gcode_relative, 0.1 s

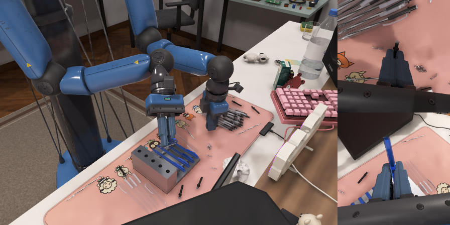R 502 -64 902, 59 -55 -59, -54 -81 22, 9. L 495 174 787, 0 -1 -100, 84 -55 0, 4. Base. Camera 792 -404 1375, -50 58 -64, 76 65 1

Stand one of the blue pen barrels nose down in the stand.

T1 G91 G1 X2.3 Y-3.4 Z3.4 A-3.1 B-6.9 C-2.9 S0.4
T2 G91 G1 X10.1 Y-0.9 Z-2.5 A0.2 B-0.1 C-5.4 S0.0
